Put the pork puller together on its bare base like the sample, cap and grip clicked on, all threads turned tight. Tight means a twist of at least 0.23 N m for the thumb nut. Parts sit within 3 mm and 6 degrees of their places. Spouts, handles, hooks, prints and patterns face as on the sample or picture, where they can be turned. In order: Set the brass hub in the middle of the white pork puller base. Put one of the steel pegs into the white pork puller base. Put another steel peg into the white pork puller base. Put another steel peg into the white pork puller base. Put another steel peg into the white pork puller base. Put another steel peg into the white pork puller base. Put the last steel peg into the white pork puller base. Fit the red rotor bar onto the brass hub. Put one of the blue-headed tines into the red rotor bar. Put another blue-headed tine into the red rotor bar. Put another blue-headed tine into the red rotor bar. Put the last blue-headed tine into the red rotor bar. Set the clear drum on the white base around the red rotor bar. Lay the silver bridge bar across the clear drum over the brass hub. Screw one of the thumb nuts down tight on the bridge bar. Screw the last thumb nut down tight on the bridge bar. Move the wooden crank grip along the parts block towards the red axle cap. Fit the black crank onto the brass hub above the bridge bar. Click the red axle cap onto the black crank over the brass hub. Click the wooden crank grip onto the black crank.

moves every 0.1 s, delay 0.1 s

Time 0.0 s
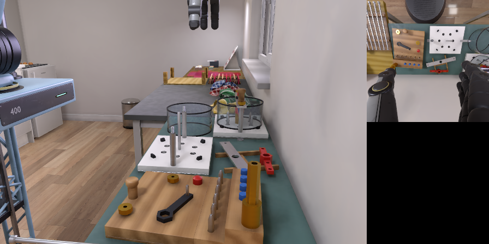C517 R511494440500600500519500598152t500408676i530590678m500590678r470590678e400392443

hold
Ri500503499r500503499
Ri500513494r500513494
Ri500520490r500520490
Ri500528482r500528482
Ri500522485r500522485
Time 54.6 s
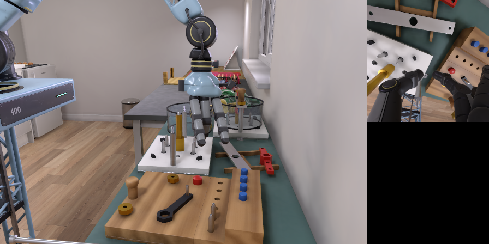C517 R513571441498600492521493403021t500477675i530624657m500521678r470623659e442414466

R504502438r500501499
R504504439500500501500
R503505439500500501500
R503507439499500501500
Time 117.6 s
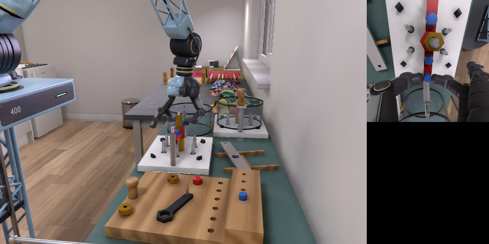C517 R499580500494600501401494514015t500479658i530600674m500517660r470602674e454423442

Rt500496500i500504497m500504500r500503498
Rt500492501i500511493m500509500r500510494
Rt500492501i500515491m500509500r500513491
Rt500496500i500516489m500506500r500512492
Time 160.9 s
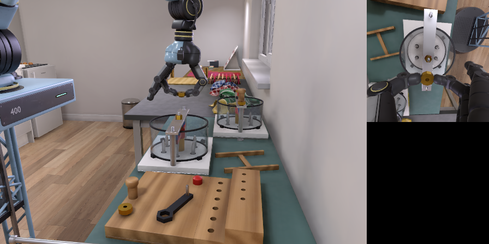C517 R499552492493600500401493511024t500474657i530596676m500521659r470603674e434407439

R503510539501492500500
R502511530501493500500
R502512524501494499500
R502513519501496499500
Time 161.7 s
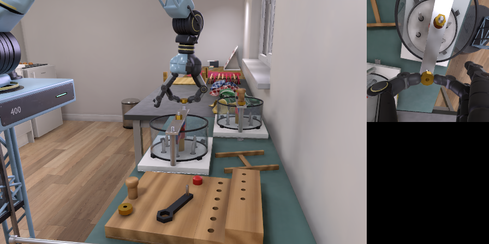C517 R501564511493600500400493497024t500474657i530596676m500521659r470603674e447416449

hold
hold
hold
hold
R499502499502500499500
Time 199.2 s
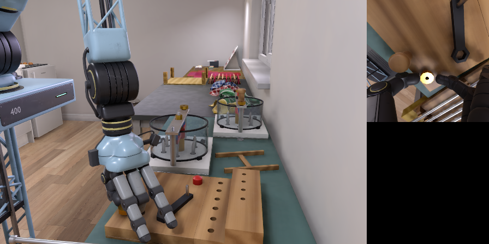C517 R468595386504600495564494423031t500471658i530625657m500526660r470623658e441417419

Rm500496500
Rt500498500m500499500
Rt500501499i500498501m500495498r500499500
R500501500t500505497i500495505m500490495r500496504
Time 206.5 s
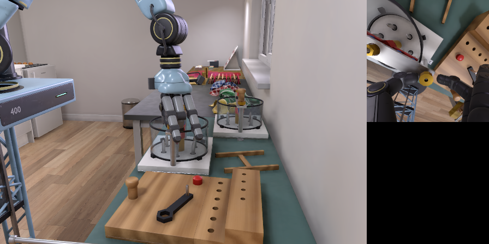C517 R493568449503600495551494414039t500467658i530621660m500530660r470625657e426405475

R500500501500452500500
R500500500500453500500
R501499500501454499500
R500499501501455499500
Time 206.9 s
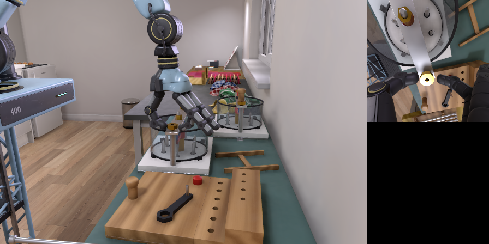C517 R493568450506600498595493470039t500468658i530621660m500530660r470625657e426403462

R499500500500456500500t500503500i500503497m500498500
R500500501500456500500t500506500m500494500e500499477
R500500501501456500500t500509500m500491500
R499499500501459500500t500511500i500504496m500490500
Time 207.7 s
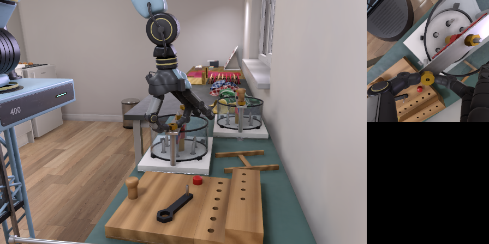C517 R493568450507600504584492554025t500474657i530621661m500522659r470621660e426402448

R500499499500541501500t500512495i500492506m500483492r500492506
R500499499500545500500i500492506r500492506
R500499499500546500500i500492505m500484493r500492505
R500499499500545500500i500492505r500492505e500502531
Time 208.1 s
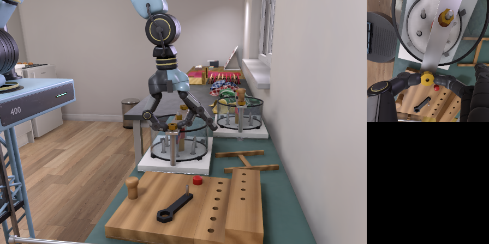C517 R493568450507600500599493491023t500475657i530611668m500521659r470612667e425402458

R500500499499545500500i500492505m500483492r500492505
R500500499499546500500i500492505r500492505
R500500499500547500500i500492505r500492505
R500500499500547500500i500494503r500492504
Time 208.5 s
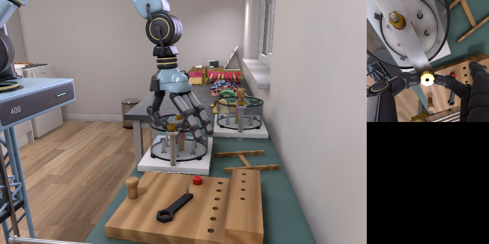C517 R493568450505600496570493429023t500474657i530602673m500521659r470602673e426404471

R500500498499547500500
R500500498499547501500
R500500498500548501500i500497501m500485493r500497501
R500500498500549500500t500505498i500499500m500492497r500499500
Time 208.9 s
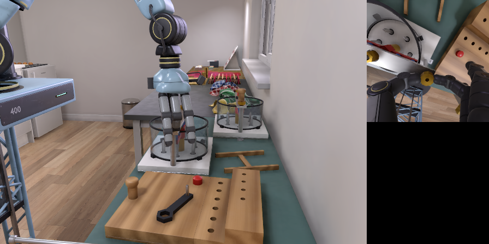C517 R492568450500600494505494400023t500474657i530597675m500521659r470596676e427408484

R500500498500551500500t500500499i500501500m500499500r500501500
R500500498500551500500t500499500m500501500
R500501498500551501500
R500501498500549501500t500500499m500501499
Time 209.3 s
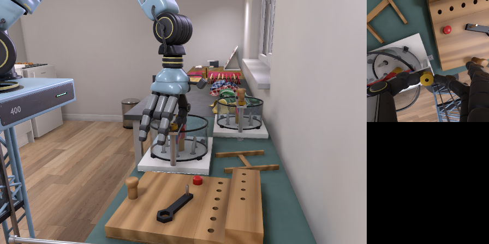C517 R492568449496600495433494426027t500472658i530599675m500522659r470598675e429414496

R499501499500541501500t500499499m500502499
R499501499500526500500t500495500i500503498m500506500r500504498e503511515
R499501499500500500500t500494501i500514492m500508501r500515491
R499500500500475500500t500494501i500516490m500506501r500520487
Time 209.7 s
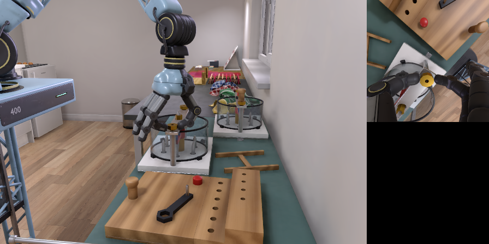C517 R492568449495600497411494454035t500469657i530602673m500527659r470602673e430418501

R500499499500459500500t500498500i500515490r500519487
R501499499500451500500t500501500i500510492r500514490
R501499500500448500500i500511491r500509493
R500499500500449500500
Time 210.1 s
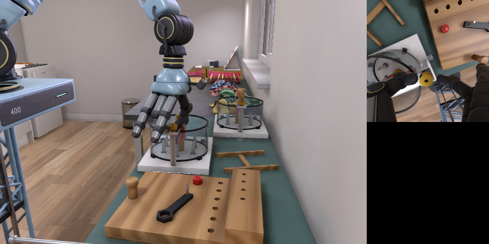C517 R493568449498600494462493408039t500467658i530619662m500530660r470622659e428412491

R500499500500450500500r500502498
R501500501500451500500
R501500501500452499500i500501499
R500499500501453499500i500501499
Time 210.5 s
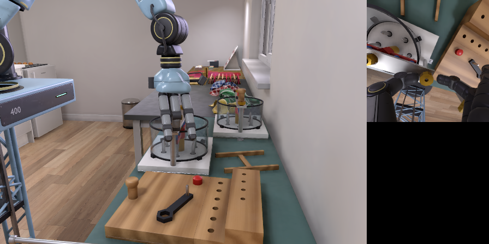C517 R493568449503600493536493407038t500468658i530624658m500530660r470624657e426406479

R500499500501453500500
R500499500500453500500
R500500501500454500500
R500500501501454500500
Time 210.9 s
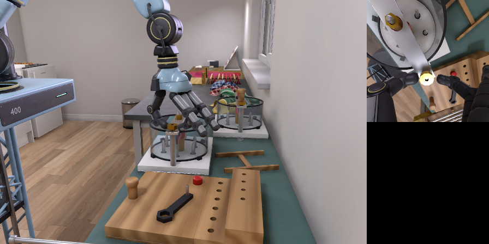C517 R493568450507600497588493454038t500468658i530625657m500530660r470624657e425403466

R500500500501455500500
R500500500500456500500t500503500m500498500e500497476
R499500500500456500500t500506500m500495500
R499500500501455500500t500509500m500491500
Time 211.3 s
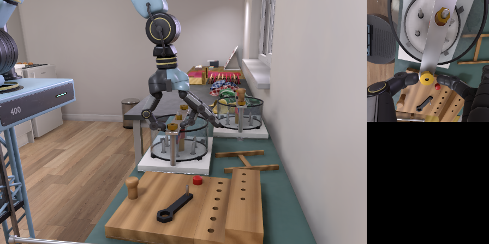C517 R493568450507600501598493521035t500470658i530625657m500528660r470624657e425402455

R500500500501459500500t500511500m500490500
R500499500501466500500t500500499i500499501m500499499r500499501
R500500501500478500500t500502497i500494505m500494496r500494505
Rt500506495i500493506m500487492r500493506
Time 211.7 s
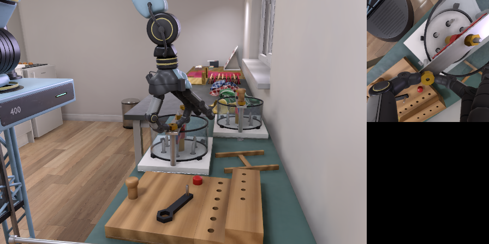C517 R493568450506600505575493566027t500473658i530623658m500523659r470623658e426402446

Rt500508495i500493506m500485492r500492506
R500499500t500512495i500492506m500483493r500492506
Ri500492506r500492506
R500499500500509500500i500492506r500492505
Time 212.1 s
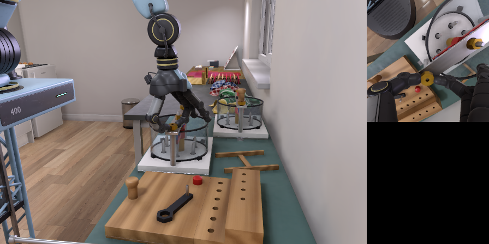C517 R493568450505600505575493566023t500475657i530614666m500521659r470613666e426402446

R500499500500522500500t500512495i500492505r500492505
R500499500500534500500i500492505m500483492r500492505
R501500499500542500500i500493504r500492505e499500525
R501500499500545500500i500493504r500492505
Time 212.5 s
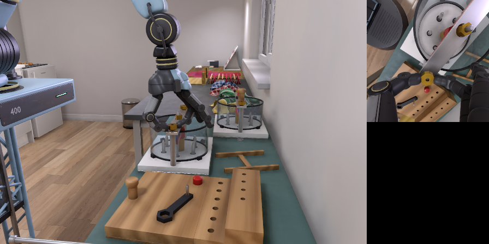C517 R493568450507600502596493525023t500475657i530605672m500521659r470604672e425402453

R501500499500545500500
R501500499500545500500i500495502r500495502
R501500499500546500500
R501500499499546500500i500497501
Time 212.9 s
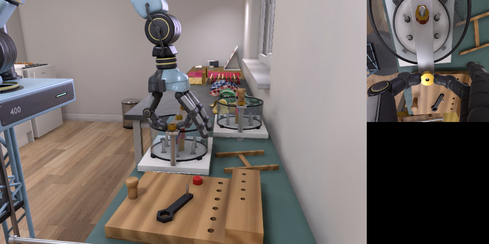C517 R493568450507600498590493458023t500475657i530598675m500521659r470597676e425403464

R500500498499547501500i500496502r500498501
R500500498500547501500
R501500498500547500500e503509533
R500500498499548500500
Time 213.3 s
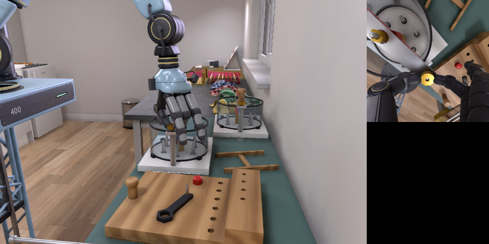C517 R493568450503600495541494409023t500475658i530595676m500521659r470595676e426406477

R500501498499549500500t500511495m500485493
R500501498500550501500t500505498m500492497
R500500498500550501500t500499500m500499500
R500501497499551500500m500501500
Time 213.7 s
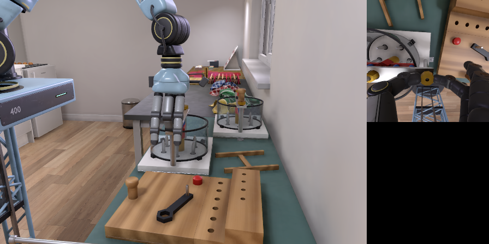C517 R492568450498600494467494406024t500473658i530595677m500521659r470595676e428411491

R499501498499552500500
R499501498500549501500t500500499
R500501498500541501500t500499500m500501500
R500501498500526500500t500495500i500504498m500506500r500504498
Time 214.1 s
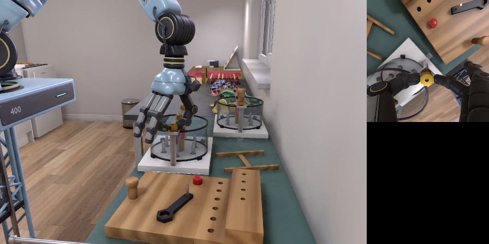C517 R492568449494600497413493451027t500472658i530595677m500522659r470595676e430418501

R499500499500500500500t500493501i500517491m500509500r500516491
R499500499500476500500t500494500i500519489r500517491
R500500499500459500500t500498500i500518489m500504500r500516490
R501499500500451500500t500501500i500514490r500515489
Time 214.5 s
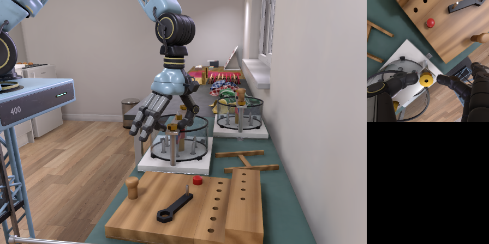C517 R492568449496600495429493430041t500466658i530612667m500531660r470611668e429415497

R501499500500449500500i500512491r500512491e494485476
R500499500500449500500i500508493r500510492
R500500501500449500500
R500499500501450500500i500503497
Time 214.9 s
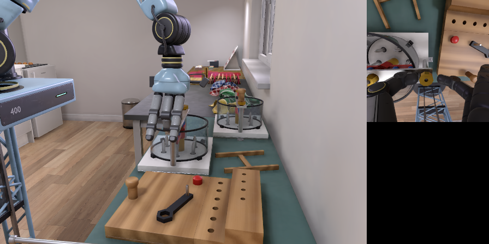C517 R493568449500600493500493400040t500468658i530621660m500531660r470623658e427409485

R500499500501452500500i500504496
R500499500500453500500
R500499501500454499500
R500500501500454500500i500503497
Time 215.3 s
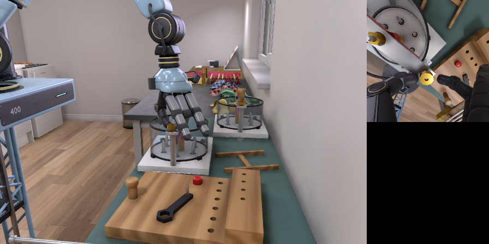C517 R493568449505600495566493426040t500468658i530621660m500531660r470624658e425404472

R500500500500453500500
R501500500501454500500
R500499500501455500500i500503497
R499500500501455500500t500503500i500504496m500498501e500498475
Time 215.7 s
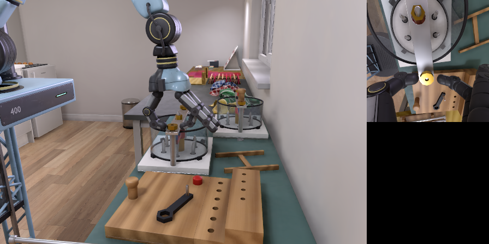C517 R493568450507600499599493487040t500468658i530620661m500531660r470624657e425402460

R499500501500456500500t500506500m500495501
R500500501500456500500t500509500m500491501
R500500500501460500500t500511500m500489500
R500500499501466500500t500499499m500498498
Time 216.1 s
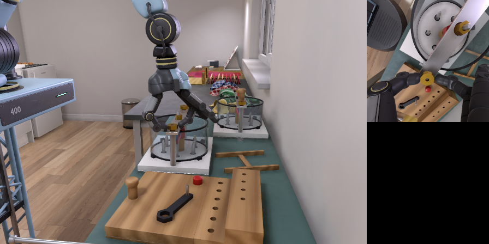C517 R493568450506600504586493550026t500474659i530620662m500523661r470624657e425402450

R501500500500487500500t500501497i500502498m500495495r500496503
R501500500500514500500t500505495i500499501m500488492r500493506
R501500500501533500500t500508495i500495504m500485492r500493506
R500499499500542500500i500494505m500487494r500492506
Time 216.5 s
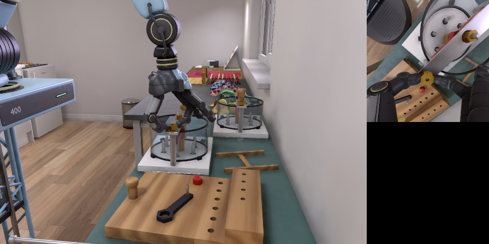C517 R493568450507600504591492541024t500474657i530617664m500521658r470619662e426402451

R500499499500545500500t500512496i500493505m500484494r500492506
R500499500500545500500i500494504r500492506
R500499499500545500500i500496503m500484493r500492505
R500500499500545500500t500512495r500492505
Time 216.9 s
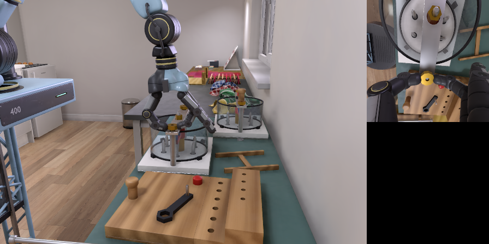C517 R493568450507600499596493474023t500475657i530606671m500521659r470610669e425402462

R500500499500546501500
R500500499499547501500i500501499r500493504
R501500499499547500500e502508534
R500500498500547500500
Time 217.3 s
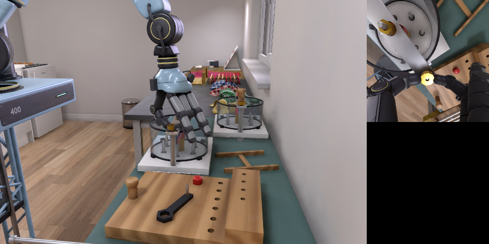C517 R493568450504600495556493417023t500475657i530606672m500521659r470602673e426405475

R500501498500548500500r500496502
R500501498499548501500t500511495i500505497
R500500498499549501500t500506498i500502499m500492497r500499500
R500501498500551500500t500501500i500501500m500500501r500502499
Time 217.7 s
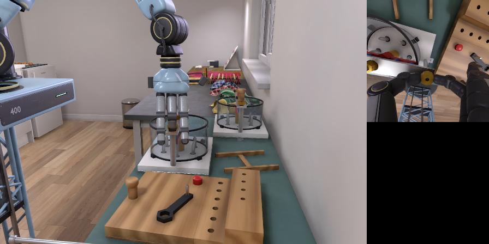C517 R492568450499600493486493401023t500474658i530606672m500521659r470598675e427410488

R500501498500551500500t500499500m500501500
R500501498500551500500e507518530
R500502498500549501500t500500499m500501499
R499501498500541501500t500499500i500503498m500502500r500503498
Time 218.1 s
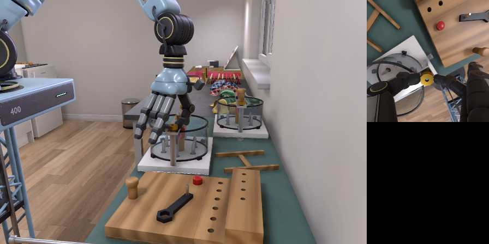C517 R492568450495600496421494439027t500472658i530603673m500523659r470601674e430417500

R499501498500526501500t500495500i500506496m500506500r500505497
R499501499500499500500t500493500i500512491m500507500r500514491
R499500499500475500500t500493500i500510493m500506500r500516489
R500499499500459500500t500497500i500515488r500516489
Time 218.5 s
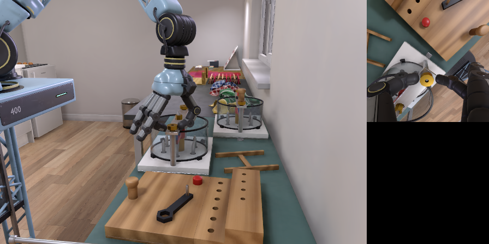C517 R492568449495600496418493443038t500467658i530608670m500529659r470612667e430417500

R501499500500451500500t500501500i500513490r500511491
R501500500500449500500i500510492r500507494
R500499500500449500500i500506495
R500499500500450500500i500505496r500505496
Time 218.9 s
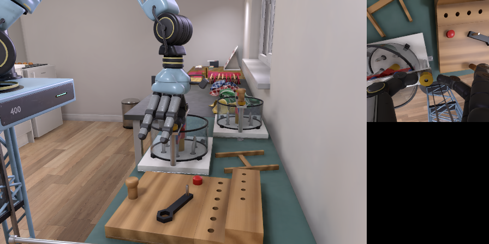C517 R493568449499600493481493402039t500467658i530617664m500530660r470620661e428410489

R500499501501451500500r500505496
R501499501501452500500i500505496
R501499500500453499500i500505495r500503497
R500500500500453499500
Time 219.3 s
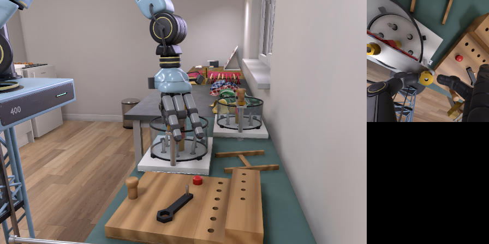C517 R493568449504600494552493415039t500468658i530622660m500530660r470624658e426405476

R499500501501453500500i500503497e498493473
R500499500501454500500i500503497
R500500500500454500500i500503497
R500500501500455500500
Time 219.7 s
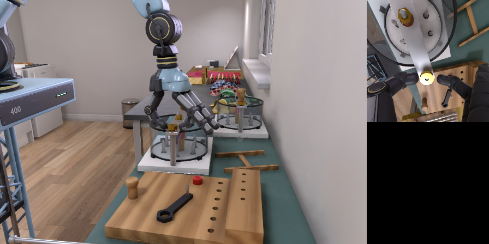C517 R493568450507600498595493470039t500468658i530620661m500530660r470625657e425402464

R500500501501456500500t500503500i500505495m500498500
R499500500501455500500t500506500m500495500
R499500500500455500500t500509500m500491500
R500500500500460500500t500511500i500506495m500489500
